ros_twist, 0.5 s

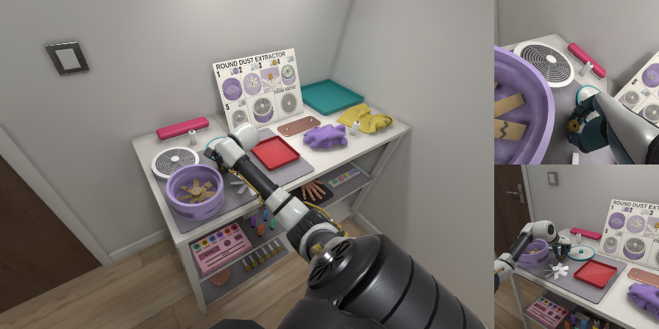R 531 -463 829, 0 0 -100, 97 -26 0, 17, tips 15 31 125, 24 63 126, 6 62 125, -10 43 56, -22 42 51. Base. Head -47 42. Camera 75 -66 1425, 47 -54 -69, -73 -68 4

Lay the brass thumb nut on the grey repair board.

twist: {linear: {x: 0.000, y: 0.000, z: -0.010}, angular: {x: 0.00, y: 0.02, z: -0.11}}
gripper: {position: 0.021}
thumb: {thumb_x: -0.004, thumb_y: -0.034, thumb_z: 0.008}
index: {index_x: 0.005, index_y: 0.029, index_z: 0.007}
middle: {middle_x: -0.001, middle_y: 0.016, middle_z: 0.004}
ring: {ring_x: 0.000, ring_y: 0.000, ring_z: 0.000}
little: {little_x: 0.000, little_y: 0.000, little_z: 0.000}
cmd_vel: {linear: {x: 0.000, y: 0.000}, angular: {z: 0.000}}
head: {pan: 0.00, tilt: 0.00}
